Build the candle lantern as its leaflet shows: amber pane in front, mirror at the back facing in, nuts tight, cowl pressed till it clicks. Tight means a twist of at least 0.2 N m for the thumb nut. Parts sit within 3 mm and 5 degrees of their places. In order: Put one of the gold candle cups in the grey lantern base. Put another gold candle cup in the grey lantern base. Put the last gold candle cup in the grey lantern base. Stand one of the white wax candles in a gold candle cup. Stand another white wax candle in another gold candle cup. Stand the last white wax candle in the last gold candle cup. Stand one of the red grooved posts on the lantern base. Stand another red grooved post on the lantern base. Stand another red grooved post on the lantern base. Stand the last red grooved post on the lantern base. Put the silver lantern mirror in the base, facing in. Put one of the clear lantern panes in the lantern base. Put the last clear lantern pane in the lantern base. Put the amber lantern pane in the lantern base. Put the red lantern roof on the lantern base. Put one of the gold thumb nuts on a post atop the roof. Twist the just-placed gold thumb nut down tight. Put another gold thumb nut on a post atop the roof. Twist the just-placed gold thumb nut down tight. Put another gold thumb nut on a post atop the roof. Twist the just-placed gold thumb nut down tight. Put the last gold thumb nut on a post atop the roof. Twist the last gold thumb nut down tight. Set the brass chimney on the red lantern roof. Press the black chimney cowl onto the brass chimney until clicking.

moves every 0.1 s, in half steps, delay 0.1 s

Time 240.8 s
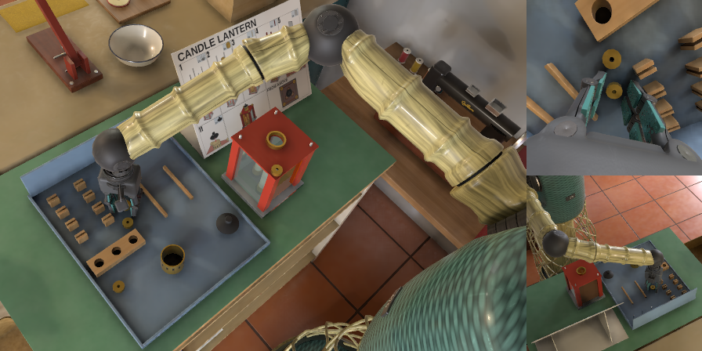C558 R456762378500600500400500508038e555652423

hold
hold
hold
R500496500
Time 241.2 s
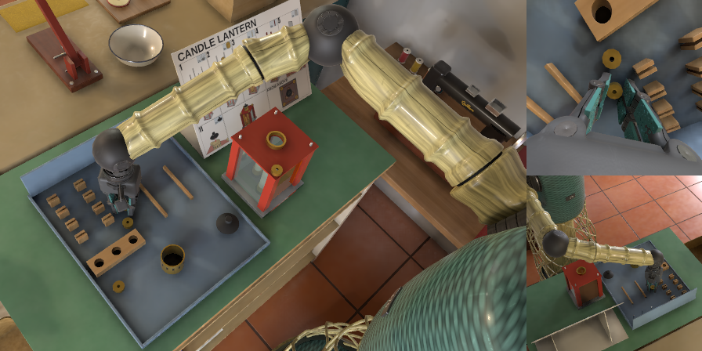C558 R456762378500600500400500508023e555653423

R500482500
R500466498
R500458498
R500462498
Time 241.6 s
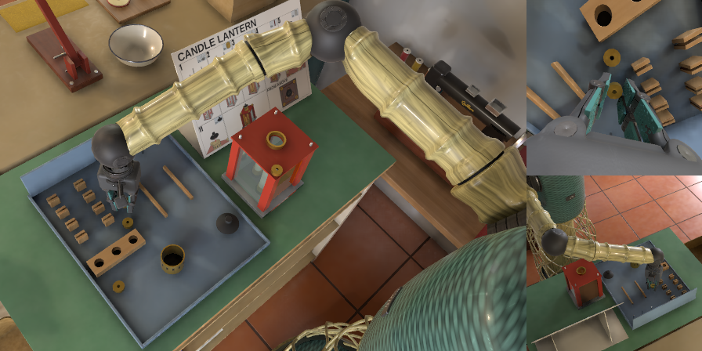C558 R456757378500600500400500508023e556650423

R500480498
R500494500
hold
hold
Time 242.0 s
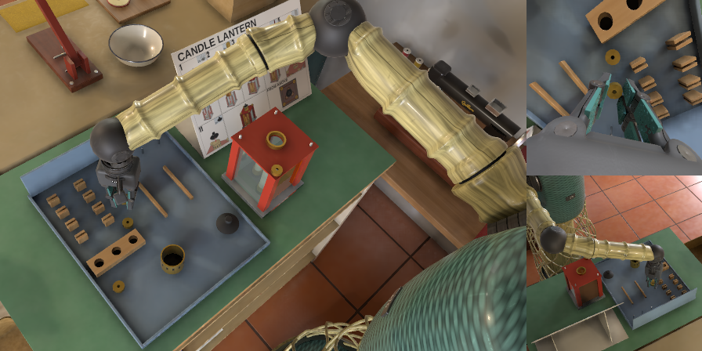C558 R456753378500600500400500508023e556647423

R502466500500498500500e509490506
R505434503500496500500e518470511
R517412508500492500500e529452515
R532406514500488500500e542448523
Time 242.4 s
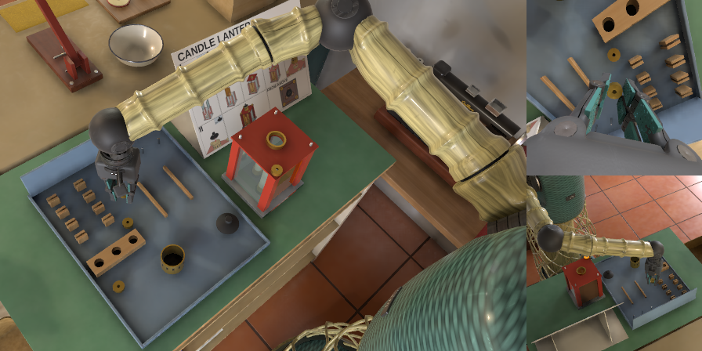C558 R457744379499600500400499506023e558643425

R546408524500482498500e556448530
R560420533499474498500e567454537
R573434539499468498500e578464544
R582448543500464498500e585476548
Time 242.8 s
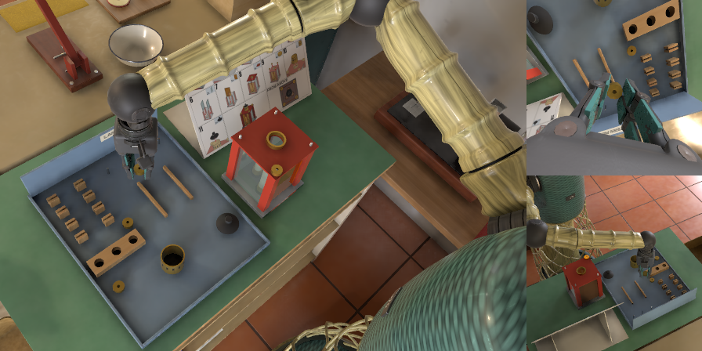C558 R468725385499600500401499490023e571632431

R589462549500462498500e591484549
R591472549499460498500e594488546
R593474550499458498500e597494543
R595476550500458498500e601500542
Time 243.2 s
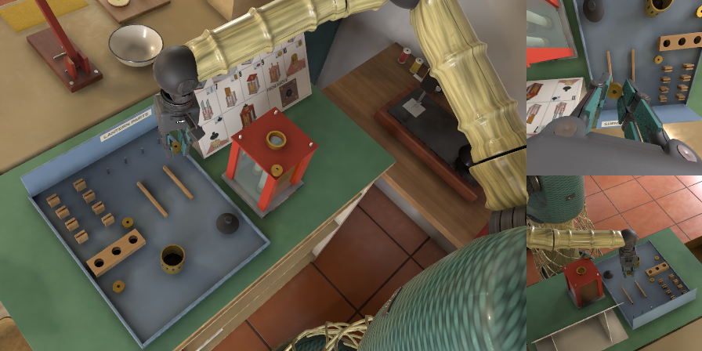C558 R487716396499600500408499461023e590627442

R593474550500460498500e602502538
R593474550501460496500e599500531
R593476550501460496500e602506527
R593476550500460498500
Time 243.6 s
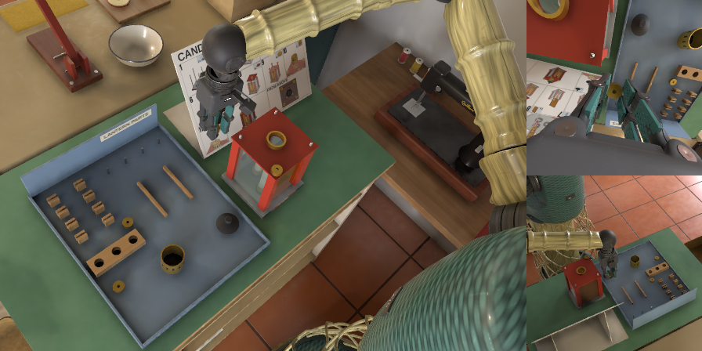C558 R510710409499600500427500432023e619628452

R593476550499458498500
R593474550499458498500e608512514
R593474550500460498500e607518510
R589480549500462498500e604520505
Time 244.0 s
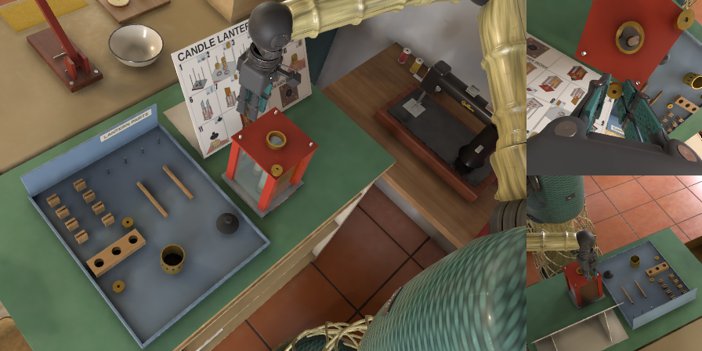C558 R530704420499600500451500413023e644630456

R571498538500468498500e580524503
R550520525501478496500
R524526512501488496500
R505518503
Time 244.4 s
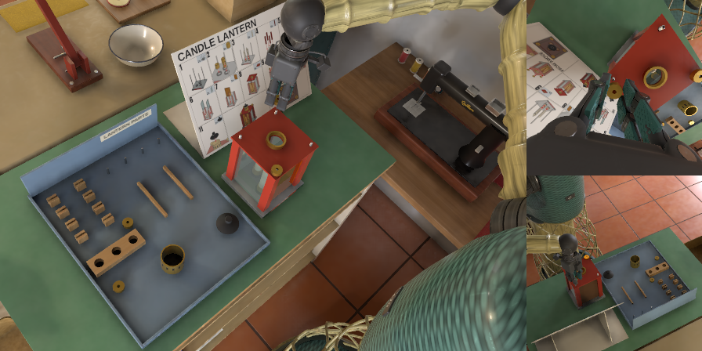C558 R541706426500600500467500406023e656634457

hold
R500500498
hold
hold
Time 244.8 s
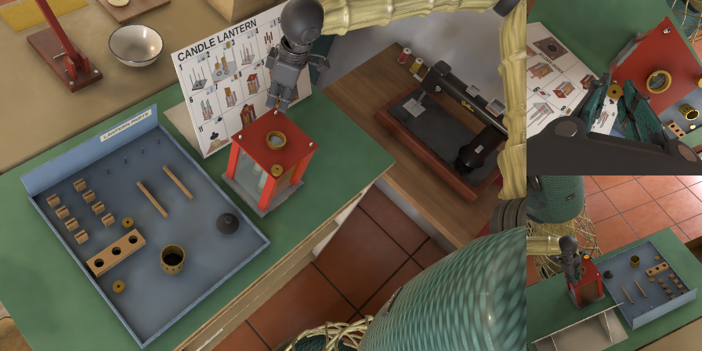C558 R541707426501600500468501405023e656635457

hold
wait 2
R499502498
R499508498
R499510498
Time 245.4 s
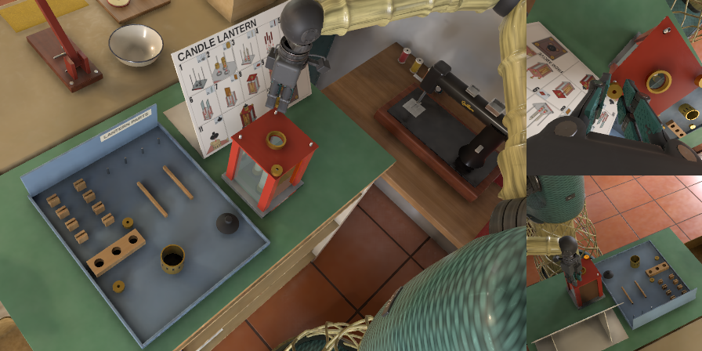C558 R541708426501600500468500405023e656635457

R500510498500500502500
R500510498
R500510498
R499510498
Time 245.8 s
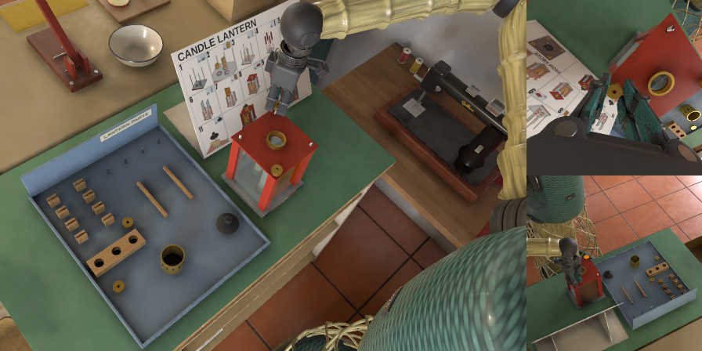C558 R541710426500600500468500405023e656636457

R498510500
R500508500
R500508498
R500508498
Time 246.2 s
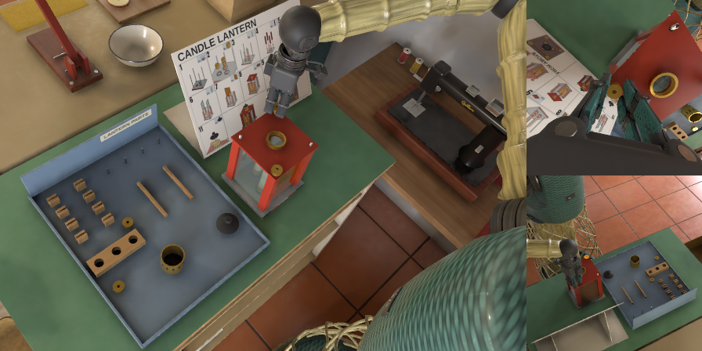C558 R541712426500600500468500405023e656637457

R500510498
hold
R498504500
R500498498
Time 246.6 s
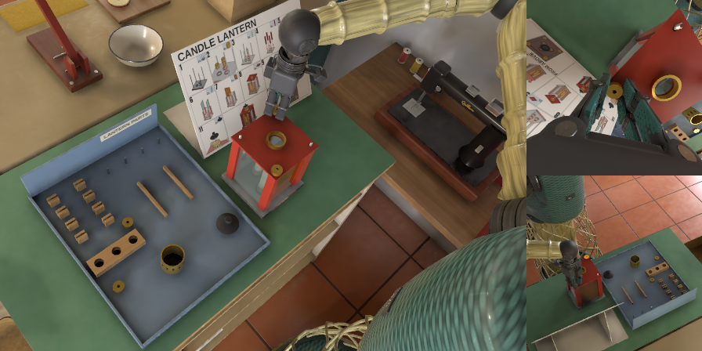C558 R541714426500600500468500405023e656637457

R499498498
hold
hold
hold
hold
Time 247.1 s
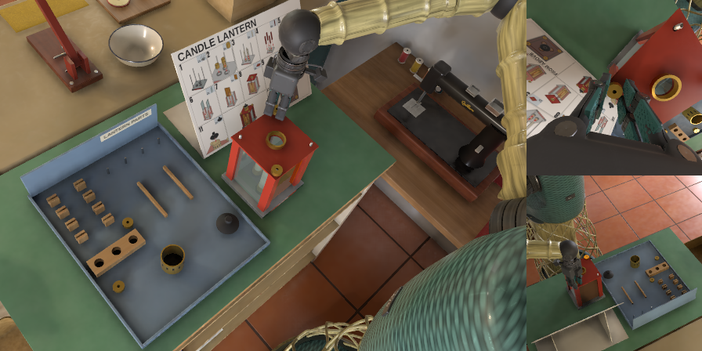C558 R541714426500600500468500405023e656637457

R498498500500544500504
R498498500500586500500e499490498
R497498497500598500500
R497498497500602500500e498494500
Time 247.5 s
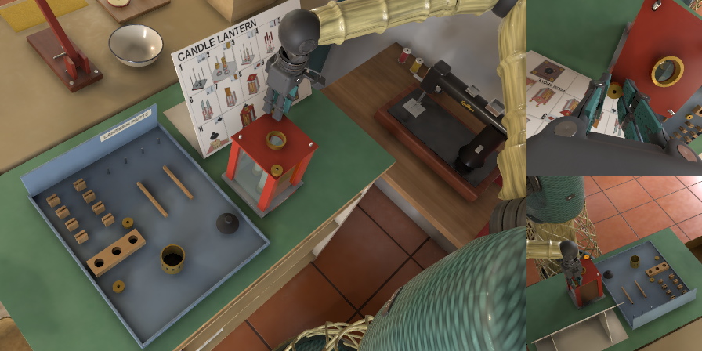C558 R541714426500600500432500427023e656636457

R497500497500602500500
R497500497500602502500e499492498
R497498497500602502500e500494498
R497498497500602500500
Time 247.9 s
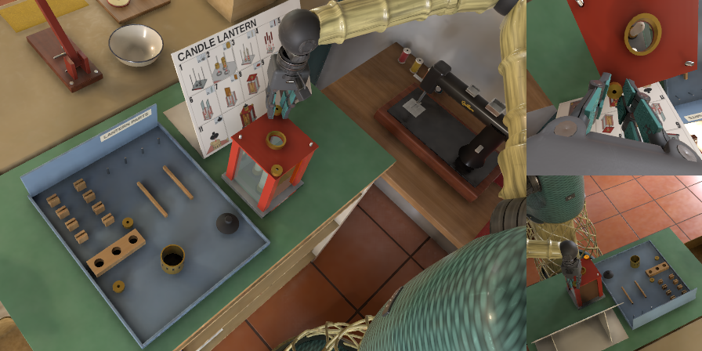C558 R542714426500600500400500496023e655634457

R495498497500600500500e498494500
R495498497500600502500
R495498497500602502500
R495498497500602502500e497492497
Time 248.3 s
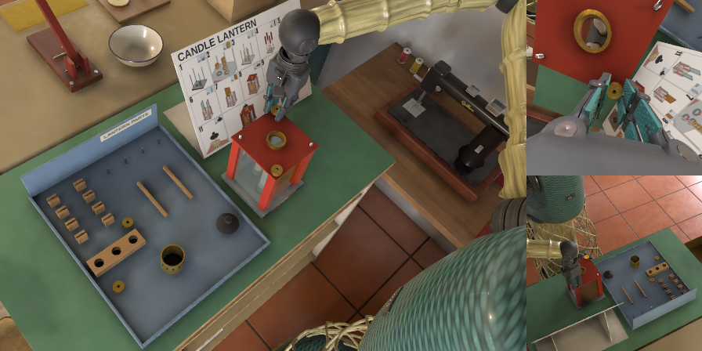C558 R542714426501600500433501574023e655631456

R493498496500602500500
R492498498500602502500e497492497
R492500498501600502500e499492498
R494498499501602502500e499492498
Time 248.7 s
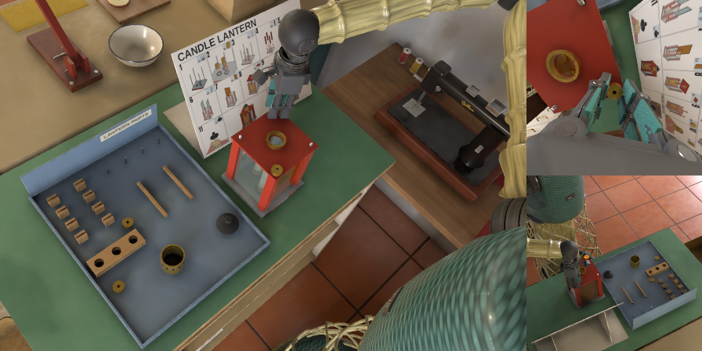C558 R542714426501600500495500600023e655630456

R494498499500602502500
R494498499500602502500e497490497
R494498499500602500500
R494498499500600502500e497486495
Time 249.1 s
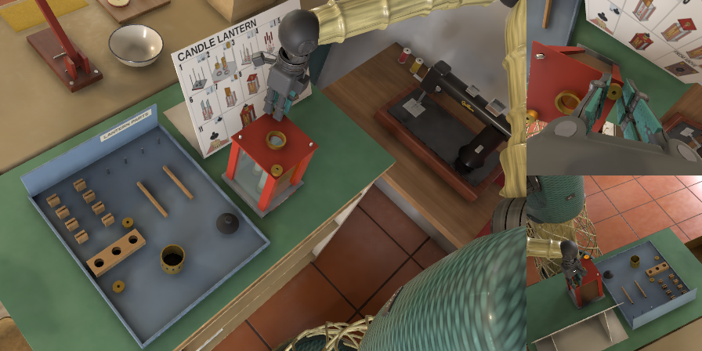C558 R542714426501600500573500568021e654627455

R494498499501602502500e499492498
R494498499500602502500
R494498499500602502500e497486495
R494498499500602500500
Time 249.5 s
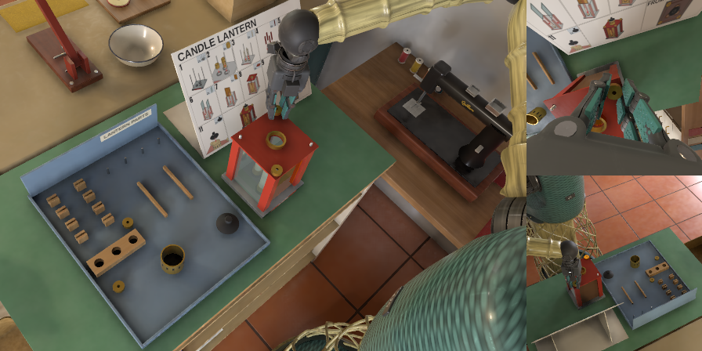C558 R542714426501600500600499497021e654624454

R494498499500598500511e495484495
R494498499501538502500
R494498499501456502500e501510502
R499500498500412500500
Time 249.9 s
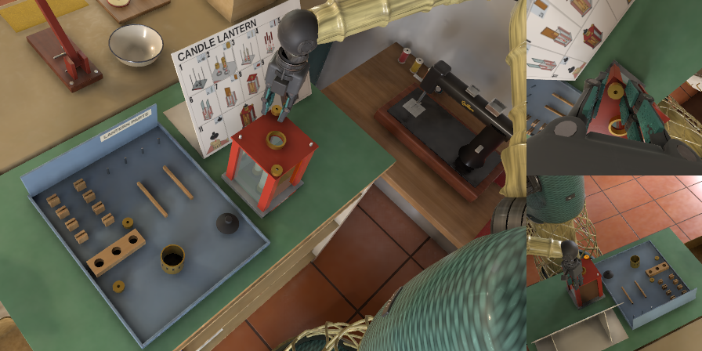C558 R541714426500600500594500465033e653622453

R502502500500400500500e503516505
R500498500500398500500
R499498498500398500500e503516505
R499500498500400500500
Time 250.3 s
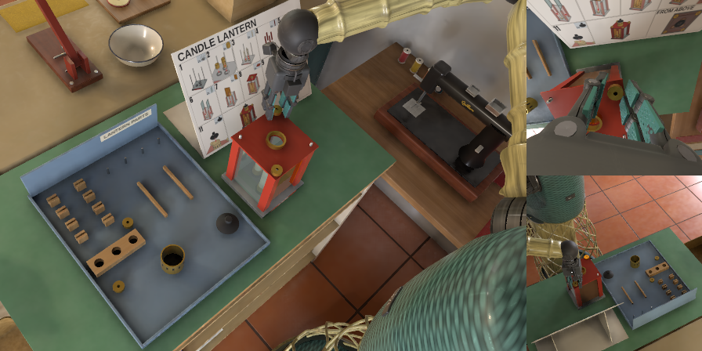C558 R541714426500600500592500539033e654625454

R500500498500400500500e503516505
R500500500500400500500
R500500500500400500500e501510502
R498500500500398500500
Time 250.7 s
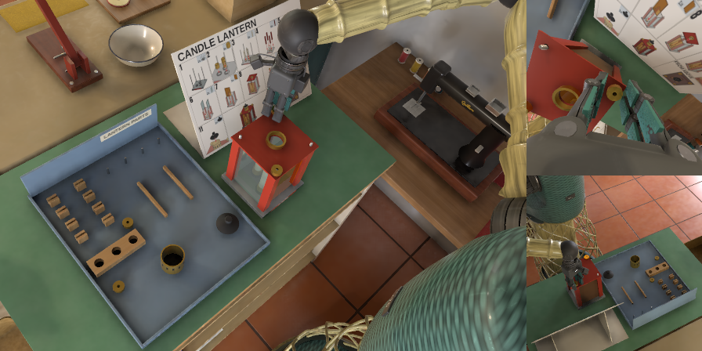C558 R541714426500600499529500596033e654629455

R500500498500398500500e503516505
R500498498502400500500
R500500498502400500500e501510502
R499500498500398500500
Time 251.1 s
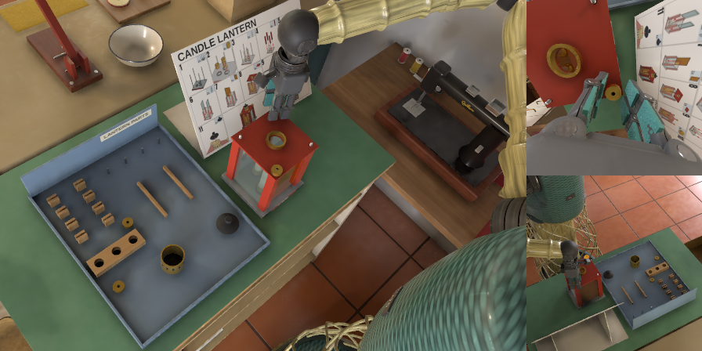C558 R541714426500600500454500589033e655631456

R498498500500398500500e501512502
R498498500500400500500
R500500498500400500500e501510502
R500500498500400500500
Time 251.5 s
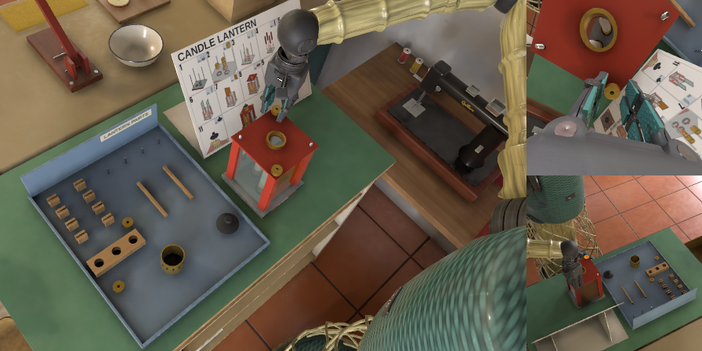C558 R541714426500600500408500539033e655633456

R500500498500400500500e501512502
R500498500500398500500
R500500500500398500500e501510502
R500500498500400500500
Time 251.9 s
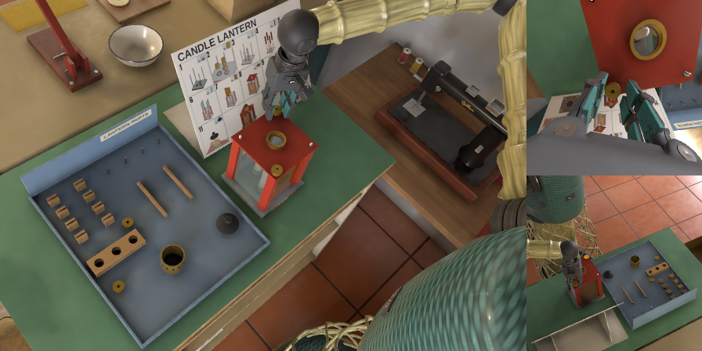C558 R541714426500600500407500463033e655635457

R500500498500400500500e501510502
R498498500500398500500
R498500500500418500500
R499500498500460500500
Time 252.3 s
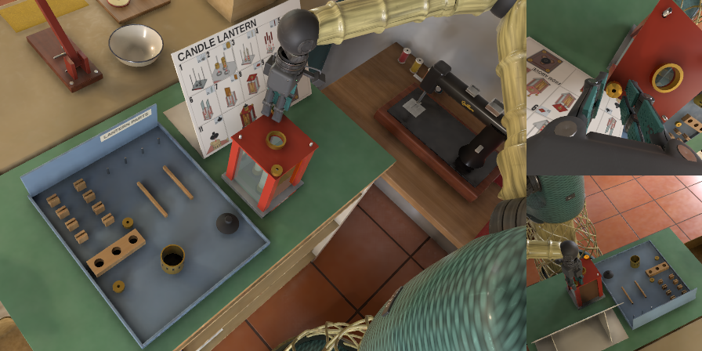C558 R541714426501600500463500407033e655636457

R500500498
hold
hold
R500500498500544500486e502504500
R499500498500586500500
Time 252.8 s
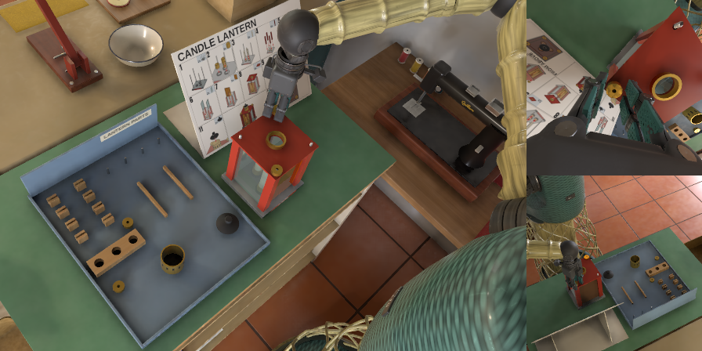C558 R541714426501600500467500406033e655636457

R498498500500600500500e502492499
R497498497500602500500
R497498497500602500500e496496499
R494498499502602500495
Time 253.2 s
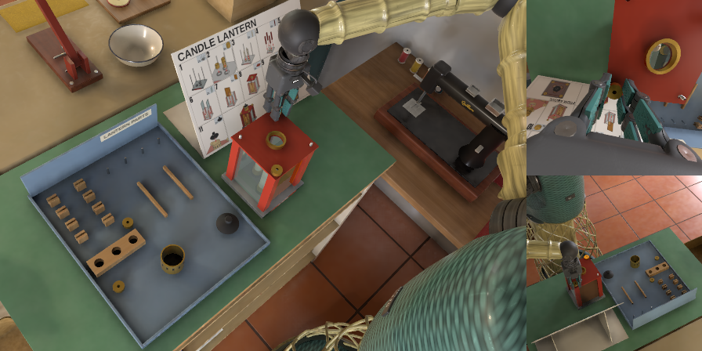C558 R542715426501600499413500450022e655635457

R494498499501602502500
R494498499501600502500e500492498
R494498499500602500500
R494498499500602502500e499494498
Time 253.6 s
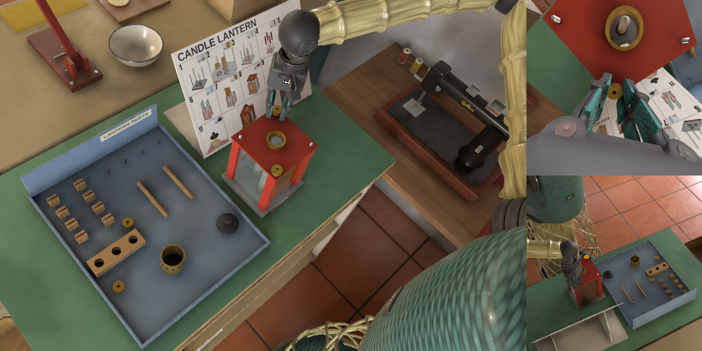C558 R542715426501600500406501534021e655633456

R494498499501602502500
R494498499500602502500e499492498
R494498499500602500500
R494498499500602500500e497488497
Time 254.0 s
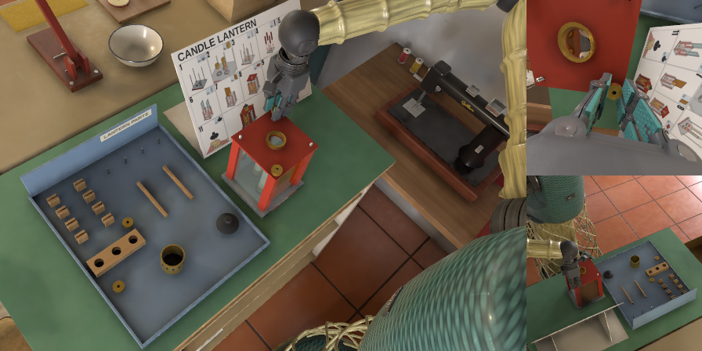C558 R542715426501600500449501586021e655631456

R494498499501602502500e499494498
R494498499501600502500
R494498499500600500500e497488497
R494498499500602500500
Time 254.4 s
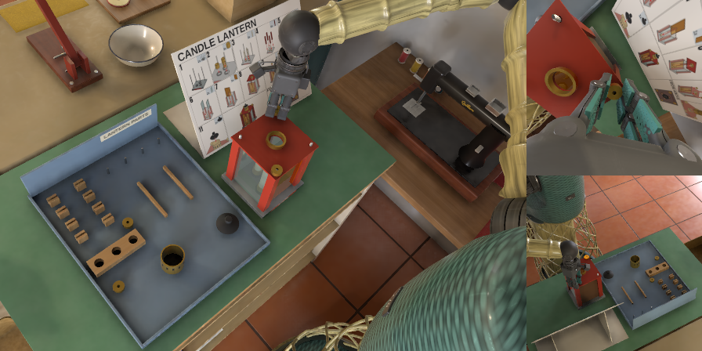C558 R542715426501600500533500594021e654628455

R494498499501602502500e499490498
R494498499501602502500
R494498499500602502500e497490497
R494498499500602500500
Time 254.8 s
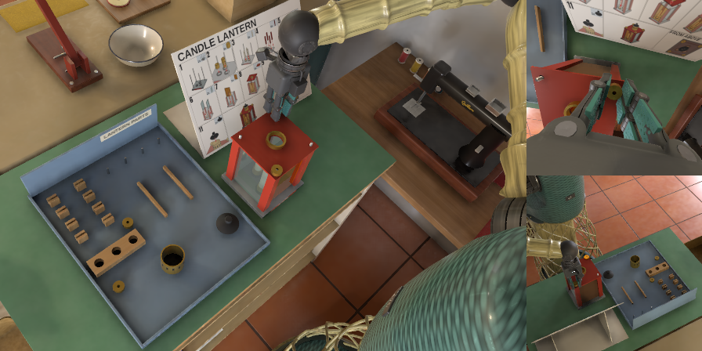C558 R542715426501600500585500552021e654626455

R494498499500602502500e497486495
R494498499500602502500e497488495
R494498499500598500512e495490497
R494498499502540500500
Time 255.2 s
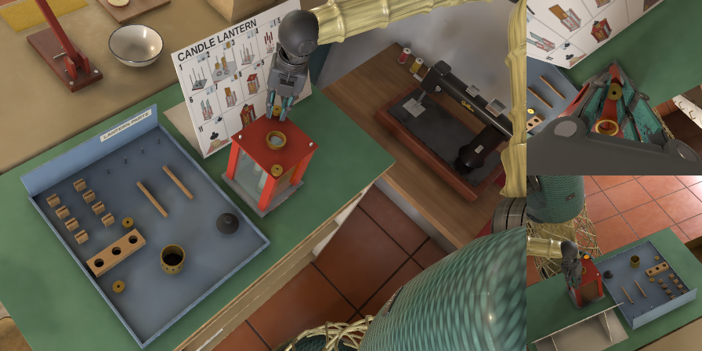C558 R542715426501600499597499477021e653624454

R494498499501458502500
R499498498500410502500e505514503
R502498499500400500500
R500500500500398500500e503516505
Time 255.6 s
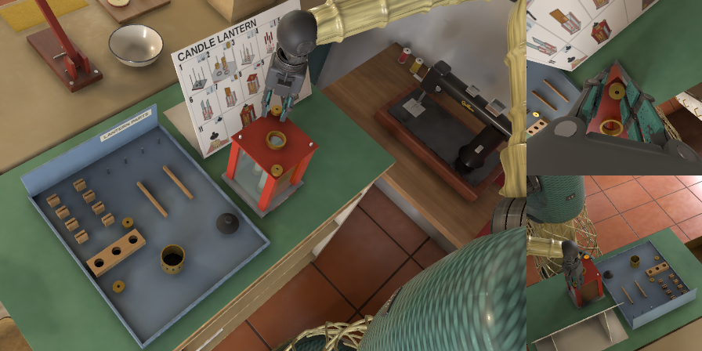C558 R541715426500600500600500491033e653624454

R498500500500398500500
R499500498500400500500e503514505
R500498498500400500500
R500500500500400500500e501516504
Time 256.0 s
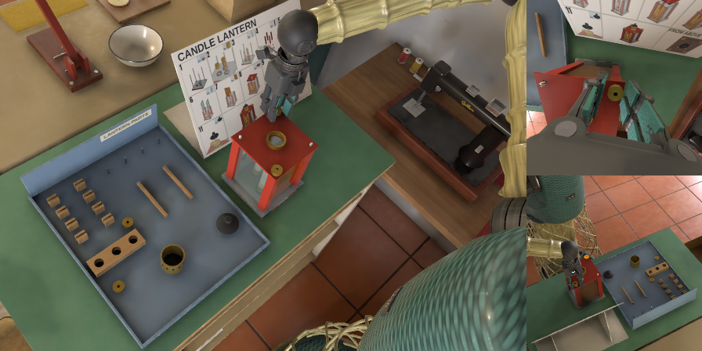C558 R541714426500600500577500564033e654627455

R500500500500400500500
R500500500500398500500e501512502
R499498498502398500500
R499500498502400500500e501510502
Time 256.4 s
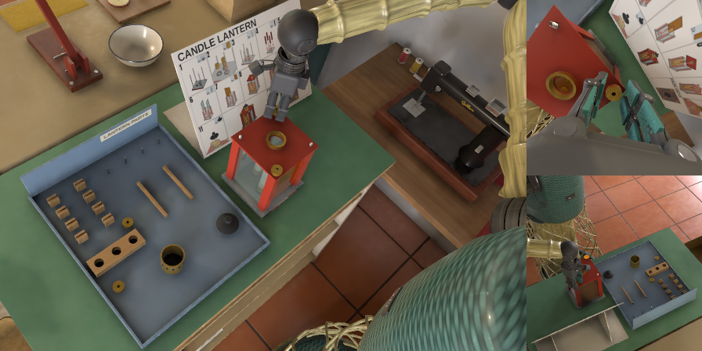C558 R541715426500600499510501599033e654630456

R500500498500398500500
R500500498500400500500e501512502
R500498500500400500500
R500500500500400500500e501510502
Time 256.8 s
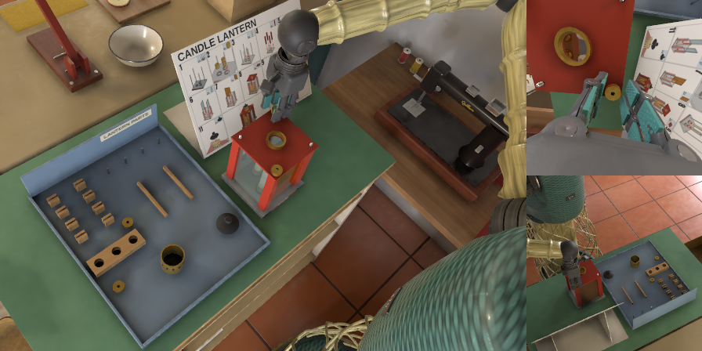C558 R541715426500600500438500578033e655632456

R499500498500400500500
R499500498500398500500e499514504
R500498500500398500500
R500500500500400500500
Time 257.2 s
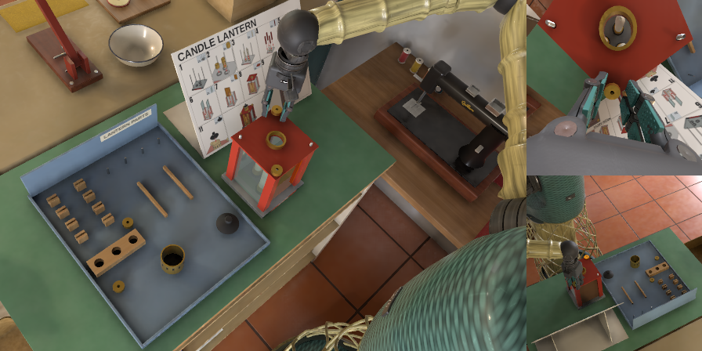C558 R541715426500600500401500511033e655634457

R500500498500400500500e501510502
R500500498502400500500
R500500500500400500500e500512502
R499498498500398500500
